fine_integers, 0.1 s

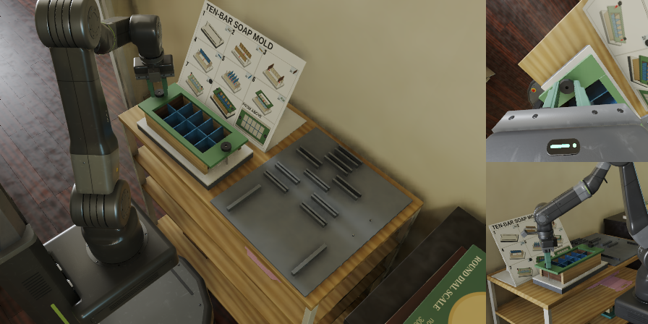R 408 268 833, 0 0 -100, 83 -55 0, 28. Base. Camera -101 -710 1824, 41 47 -78, 75 -66 0
40770,26842,83279,27662,14864,2,2782,0,0,0

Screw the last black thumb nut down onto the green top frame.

40773,26834,83228,27636,14903,-11,4282,2,7,3
